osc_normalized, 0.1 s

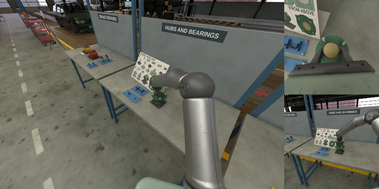R 704 186 122, 54 -15 -83, -27 -96 0, 58. Camera 14 170 698, 73 17 -66, 23 -97 0

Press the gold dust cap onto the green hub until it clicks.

[0.000, 0.000, 0.000, 0.000, 0.000, 0.000, -0.32]
